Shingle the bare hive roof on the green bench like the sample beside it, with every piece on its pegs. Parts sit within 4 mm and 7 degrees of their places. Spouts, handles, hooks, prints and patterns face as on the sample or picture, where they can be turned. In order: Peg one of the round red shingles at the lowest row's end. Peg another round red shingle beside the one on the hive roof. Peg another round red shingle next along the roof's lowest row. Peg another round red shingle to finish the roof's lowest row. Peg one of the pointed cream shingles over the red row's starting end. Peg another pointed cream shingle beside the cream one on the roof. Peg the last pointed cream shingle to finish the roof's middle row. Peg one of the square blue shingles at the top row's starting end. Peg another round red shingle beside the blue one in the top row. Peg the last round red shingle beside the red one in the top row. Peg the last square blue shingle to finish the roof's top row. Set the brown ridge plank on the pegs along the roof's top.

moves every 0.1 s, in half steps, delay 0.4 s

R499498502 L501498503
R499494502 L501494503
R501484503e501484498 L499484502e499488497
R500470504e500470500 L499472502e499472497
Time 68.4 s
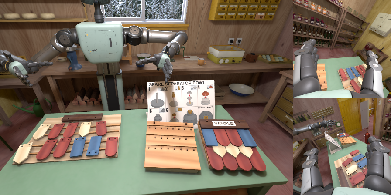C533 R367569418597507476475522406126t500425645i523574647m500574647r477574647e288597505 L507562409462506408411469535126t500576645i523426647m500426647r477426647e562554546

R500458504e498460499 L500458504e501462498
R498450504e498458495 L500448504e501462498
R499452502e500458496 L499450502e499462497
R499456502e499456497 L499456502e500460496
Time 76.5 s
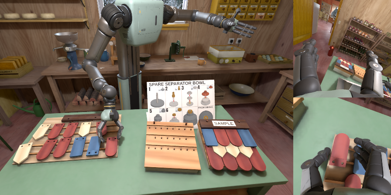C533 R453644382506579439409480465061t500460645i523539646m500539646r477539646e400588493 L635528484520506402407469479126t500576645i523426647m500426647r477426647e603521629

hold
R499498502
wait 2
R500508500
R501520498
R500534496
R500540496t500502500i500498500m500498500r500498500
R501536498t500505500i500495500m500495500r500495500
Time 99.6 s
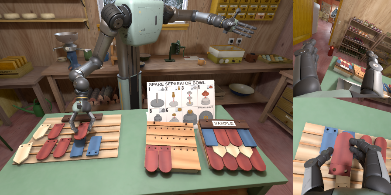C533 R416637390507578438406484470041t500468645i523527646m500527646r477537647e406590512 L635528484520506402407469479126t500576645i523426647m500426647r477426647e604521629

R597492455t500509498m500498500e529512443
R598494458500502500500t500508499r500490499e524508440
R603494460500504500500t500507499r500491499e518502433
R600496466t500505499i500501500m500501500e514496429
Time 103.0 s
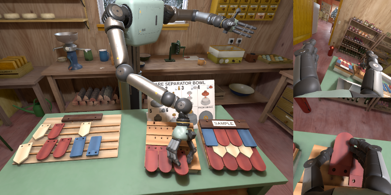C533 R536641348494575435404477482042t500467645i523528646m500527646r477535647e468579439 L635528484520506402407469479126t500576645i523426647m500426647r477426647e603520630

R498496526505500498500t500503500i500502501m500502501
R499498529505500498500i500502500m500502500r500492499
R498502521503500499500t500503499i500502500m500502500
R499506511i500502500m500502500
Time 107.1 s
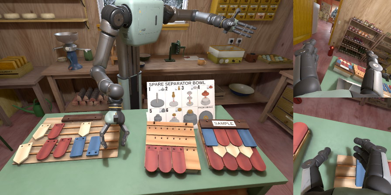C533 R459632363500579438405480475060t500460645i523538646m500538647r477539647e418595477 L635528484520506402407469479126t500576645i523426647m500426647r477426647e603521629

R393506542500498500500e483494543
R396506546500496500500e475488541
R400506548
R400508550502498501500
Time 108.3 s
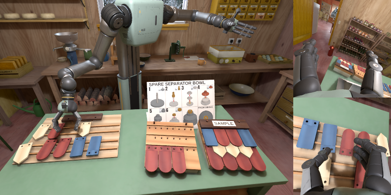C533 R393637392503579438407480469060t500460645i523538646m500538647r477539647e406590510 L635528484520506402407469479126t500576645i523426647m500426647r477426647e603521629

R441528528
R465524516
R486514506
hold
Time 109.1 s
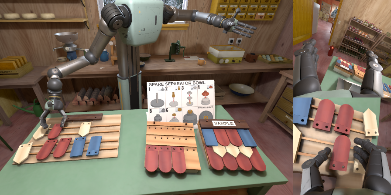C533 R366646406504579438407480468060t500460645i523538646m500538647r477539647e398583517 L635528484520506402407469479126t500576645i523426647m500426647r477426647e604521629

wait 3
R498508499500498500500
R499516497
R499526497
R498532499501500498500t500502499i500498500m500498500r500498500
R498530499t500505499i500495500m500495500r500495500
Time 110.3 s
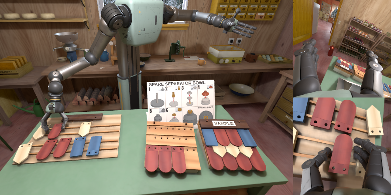C533 R366652406505579439408480467060t500460645i523538646m500538647r477539647e398584515 L635528484520506402407469479126t500576645i523426647m500426647r477426647e604521629

Rt500512498i500495499m500495499r500493499
Rt500525493i500489497m500489497r500486497
R500498500t500532488i500484496m500484496r500481496
R500486500t500525492i500490498m500490498
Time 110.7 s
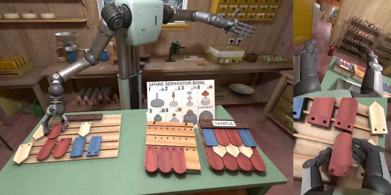C533 R366654406505579439408480467051t500464645i523533646m500533647r477535647e399585515 L635528484520506402407469479126t500576645i523426647m500426647r477426647e604521629

R503470499t500519494i500494499m500493499
R522450491t500510498i500501501m500501501r500478497
R547440483502500501500t500505500i500505502m500506502r500481498
R570444473t500502500i500507502m500509502r500484498
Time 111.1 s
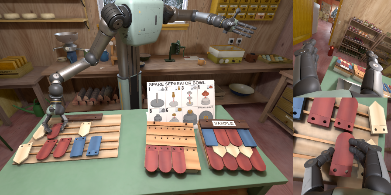C533 R366654406505579439408480467033t500473643i523523644m500523644r477539647e399585515 L635528484520506402407469479126t500576645i523426647m500426647r477426647e604521629

R587458466t500501500i500506502m500509502r500486498
R595468463t500501500i500505501m500505501
R597474459501502498500t500501500m500500501r500489499
R597480459t500501500i500503500m500499500
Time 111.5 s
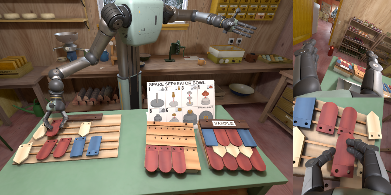C533 R371645404504579439408480467029t500473644i523520644m500521644r477541647e399584516 L635528484520506402407469479126t500576645i523426647m500426647r477426647e604521629

R596482461501502498500r500491499
R598484462
R599486460t500505499i500499500m500499500r500490499e529522465
R598490462499502497500t500507499i500498500m500498500r500489499e532520464
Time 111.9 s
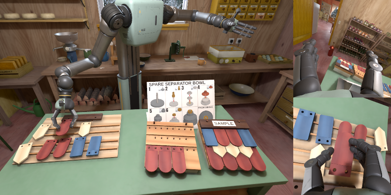C533 R391637396504580440407480468042t500469645i523526646m500528646r477537647e404588513 L635528484520506402407469479126t500576645i523426647m500426647r477426647e604521629

R600490463499504497500t500508498r500489498e536520464
R599492465r500491499
R599492465501502498500t500506499
R600494466501502498500t500504499i500501500m500501500r500492499
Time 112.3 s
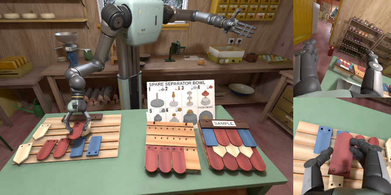C533 R413634387504580440407481469042t500467645i523528646m500527646r477536647e410593506 L635528484520507402407469479126t500576645i523426647m500426647r477426647e604521629

R600494466498502499500i500502500m500502500e507502456
R601496468498504499500t500503500r500493499e492496449
R600496470e493492438
R599498472501502498500t500506499i500499500m500499500r500489498e496488428
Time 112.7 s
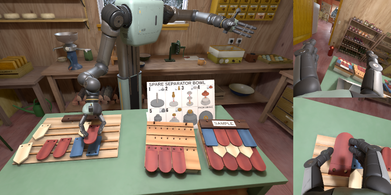C533 R435632379503580440406483471040t500468645i523526646m500525646r477536647e418598498 L635528484520506402407469479126t500576645i523426647m500426647r477426647e603521629

R601498473501502498500t500509498i500498500m500498500e502486420
R603500474498502499500r500489498e513486417
R606500473498502499500r500491499e526486414
R605500475500502500500t500507499
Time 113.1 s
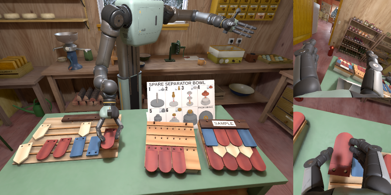C533 R458631372502580440405483474042t500467645i523528646m500527646r477536647e419597487 L635528484520506402407469479126t500576645i523426647m500426647r477426647e603521629

R604500477498502499500t500505499i500501500m500501500r500492499
R603502478497502501500t500504499
R603502478497502501500t500503500i500502501m500502500r500492499
R603502478497502501500
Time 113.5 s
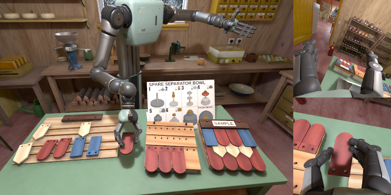C533 R481632365501580440405483476040t500468645i523526646m500525646r477535647e421594469 L635528484520507402407469479126t500576645i523426647m500426647r477426647e603521629

R606504477497502501500t500505499m500501500r500490498
R606506477497502501500t500507499i500499499m500499500
R606508477495502502500
R604510477r500492499e608462463
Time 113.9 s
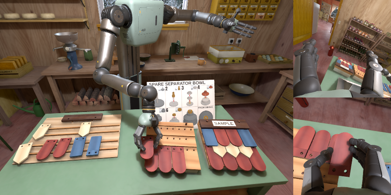C533 R503632359499579439404482478041t500467645i523527646m500526646r477536647e433590452 L635528484520506402407469479126t500576645i523426647m500426647r477426647e603521629

R601512477495500502500
R595516476
R582518479497500501500t500506499
R558518487
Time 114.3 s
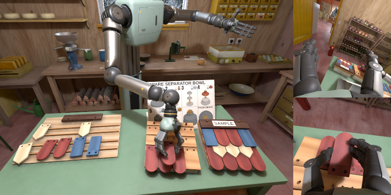C533 R526634354496578437404479481042t500467645i523527646m500527646r477535647e454584441 L635528484520507402407469479126t500576645i523426647m500426647r477426647e603521629

R531518496t500505499m500501500r500492499
R510514498
Ri500501501
R495498502
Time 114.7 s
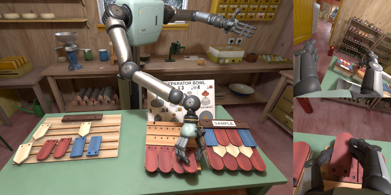C533 R547638348494576435404477482041t500467645i523526646m500526646r477535647e479574438 L635528484520507402407469479126t500576645i523426647m500426647r477426647e603521630

hold
Ri500499500
hold
hold
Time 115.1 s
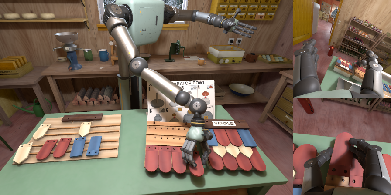C533 R552641347494575435404477482042t500467645i523527646m500527646r477535647e487570439 L635528484520506402407469479126t500576645i523426647m500426647r477426647e603520630

hold
hold
R493498501i500501500
hold
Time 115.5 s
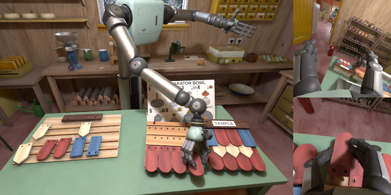C533 R552641347494576435404477482042t500467645i523527647m500527646r477535647e487571439 L635528484520506402407469479126t500576645i523426647m500426647r477426647e603521630

hold
R497496501
hold
Ri500499500
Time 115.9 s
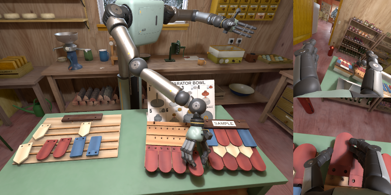C533 R551641347494576435404477482042t500467645i523527647m500527646r477535647e487571439 L635528484520506402407469479126t500576645i523426647m500426647r477426647e603521630

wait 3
R497496510
R498496521504498502500
R499498529i500501500
R498500530
R498504521503500499500
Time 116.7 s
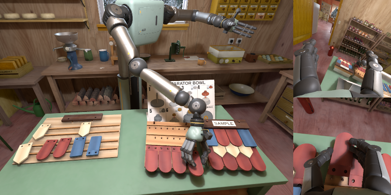C533 R551641347494576435404477482042t500467645i523527647m500527646r477535647e487571439 L635528484520506402407469479126t500576645i523426647m500426647r477426647e603521630

R497508510
R498508504
R496508503i500499500
R497504501
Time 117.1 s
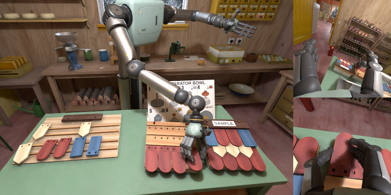C533 R552641353494577436405477481042t500467645i523527647m500527646r477535647e483574440 L635528484520506402407469479126t500576645i523426647m500426647r477426647e603521630

hold
hold
hold
hold
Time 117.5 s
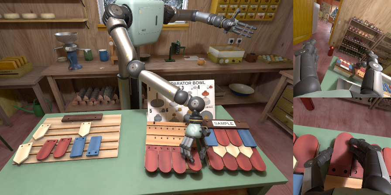C533 R552643354494577437404477481042t500467645i523527647m500527646r477535647e484575441 L635528484520506402407469479126t500576645i523426647m500426647r477426647e603521630

Rt500502500r500496500
R496496500t500501500r500499500
Rt500499500i500501500m500501500r500501500
hold
Rt500499500i500502500m500502500r500501500
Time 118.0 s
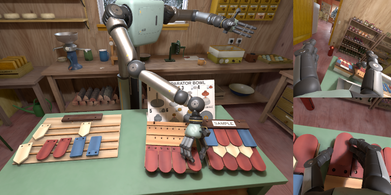C533 R552643354494577437404477481042t500467645i523527647m500527646r477535647e484575441 L635528484520506402407469479126t500576645i523426647m500426647r477426647e603521630

R497494501t500498500i500502500m500502500r500501500
R496482503t500494500i500506500m500506500r500505500
R490468502502500501500t500493499i500510500m500510500r500506499
R460460500507500504500t500495499i500509500r500504499
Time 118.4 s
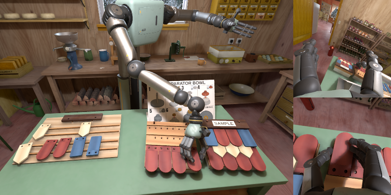C533 R552643353494577437404477481044t500466645i523527647m500527646r477537647e484575441 L635528484520506402407469479126t500576645i523426647m500426647r477426647e603521630

R427458499514500507500r500500499
R403466498519498507500r500498500
R391474494519498507500r500497500
R386482491519498507500
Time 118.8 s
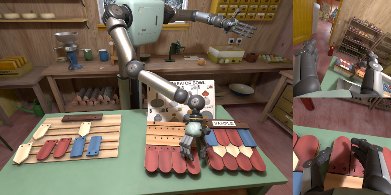C533 R552640354494578437405477481053t500462645i523533647m500533646r477541647e482575440 L635528484520506402407469479126t500576645i523426647m500426647r477426647e603521630

R388488490520496505500
R387492488519496503500
R387494488517496502500
R388494490513496502500
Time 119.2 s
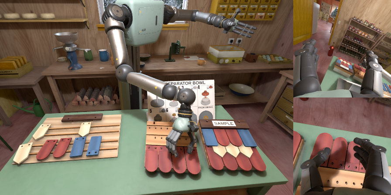C533 R533632353491584447406475477061t500459645i523538647m500538646r477540647e466581440 L635528484520506402407469479126t500576645i523426647m500426647r477426647e603521630

R387496492511498501500
R387496492510498498500
R387498492509496496500
R388500495506496496500e481510515
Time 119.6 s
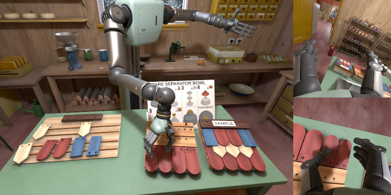C533 R509630351490591459408476470061t500459645i523538647m500538646r477539647e456587445 L635528484520506402407469479126t500576645i523426647m500426647r477426647e603521630

R389500498506498496500
R388500499505498496500
R391502503503496495500
R390502505501496494500
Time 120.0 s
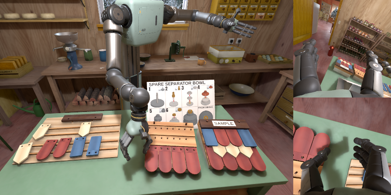C533 R484630350493594465408480466061t500459645i523538647m500538646r477539647e450591451 L635528484520506402407469479126t500576645i523426647m500426647r477426647e603521630

R389502506499498493500
R392502510498498495500
R393502511496498495500
R393502513496496495500
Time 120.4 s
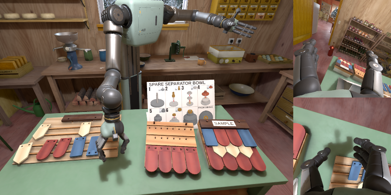C533 R461630350497595468409485462061t500459645i523538647m500538646r477539647e448593455 L635528484520506402407469479126t500576645i523426647m500426647r477426647e603521629

R393504517496496495500
R393506520494498495500
R394506523491498495500
R393506524491498495500e477492488
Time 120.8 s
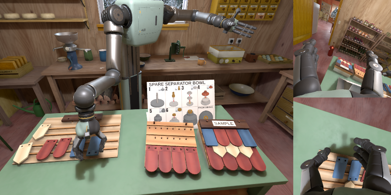C533 R437631352503594467409489461061t500459645i523538647m500538646r477539647e447594457 L635528484520506402407469479126t500576645i523426647m500426647r477426647e603521629

R395506525490498497500e469490486
R393508529488498496500e465490489
R396510528487496498500
R395510530487496500500
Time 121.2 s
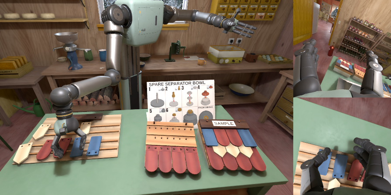C533 R414633356508592462409491459061t500459645i523538647m500538646r477539647e446594455 L635528484520506402407469479126t500576645i523426647m500426647r477426647e603521629

R397512531487498500500
R396514532485498499500
R394514532484498501500
R395516530486498502500
